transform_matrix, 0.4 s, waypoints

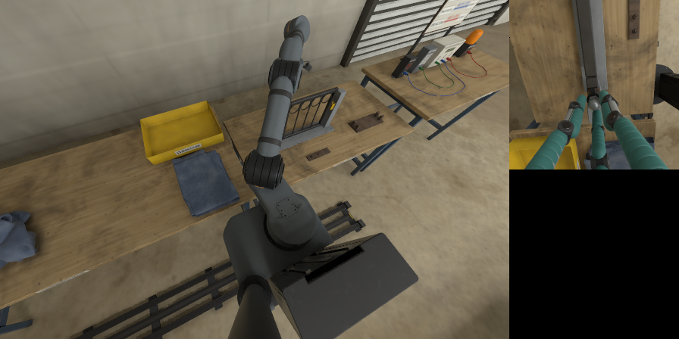R 600 -297 349, 0 0 -100, -80 -60 0, 27. Base. Camera 0 141 930, 45 -20 -87, -41 -91 0
matrix: 0.601 -0.799 -0.002 0.600 -0.799 -0.601 0.000 -0.297 -0.001 0.001 -1.000 0.349; gripper: 0.027
base: 0.000 0.000 0.000

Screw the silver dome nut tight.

matrix: 0.907 -0.422 -0.001 0.600 -0.422 -0.907 -0.001 -0.297 0.000 0.002 -1.000 0.349
